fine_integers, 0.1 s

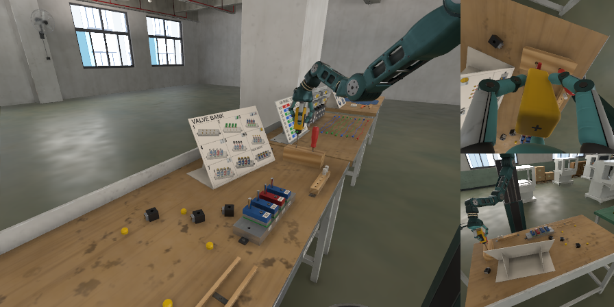R 518 -393 215, 0 -1 -100, -96 29 0, 42, tips 0 -28 151, 27 15 152, -25 14 152. Base. Camera 224 733 493, 49 -79 -38, -85 -53 1
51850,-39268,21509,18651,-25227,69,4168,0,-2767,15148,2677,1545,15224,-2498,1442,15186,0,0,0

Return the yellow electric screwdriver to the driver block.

51885,-39190,20695,18651,-25227,78,2646,0,-508,14110,-285,-190,13609,203,-58,13728,-10,1,0
